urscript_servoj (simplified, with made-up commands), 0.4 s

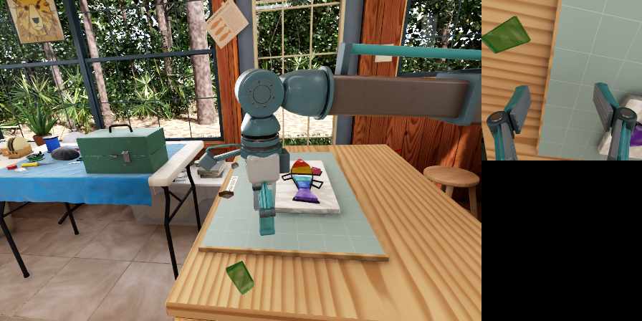R joints -3 96 196 205 0 -96 1, 904 51 74, 0 0 -100, 4 -100 0, 71. Torso joints 603. Base. Camera 944 466 346, -1 -93 -36, -100 3 -6
servoj([-0.0597, 1.6734, 0.196, 0.205, -0.0016, -1.6784, 0.0181])
rq_move(68)
set_torso([0.603])
set_base([0.000, 0.000, 0.0000])

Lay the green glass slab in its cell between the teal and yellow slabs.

servoj([-0.1325, 1.6538, 0.219, 0.228, 0.0030, -1.6510, -0.4101])
